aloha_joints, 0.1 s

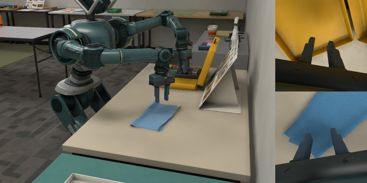R joints 93 27 -95 83 -88 87 81, 522 -115 73, 1 0 -100, -43 -90 0, 40. L joints 113 55 -114 109 95 -84 -60, 442 274 100, 4 9 -99, 93 -37 0, 28. Torso joints 307. Base. Camera 1154 -1287 598, -51 79 -35, 84 54 -1
[1.972, 0.959, -1.992, 1.910, 1.666, -1.465, -1.054, 0.25, 1.621, 0.470, -1.650, 1.449, -1.529, 1.515, 1.421, 0.36, 0.307, 0.000, 0.000, 0.000]

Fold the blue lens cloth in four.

[2.050, 1.118, -2.002, 2.072, 1.589, -1.557, -1.140, 0.25, 1.617, 0.425, -1.645, 1.464, -1.533, 1.514, 1.325, 0.36, 0.307, 0.000, 0.000, 0.000]
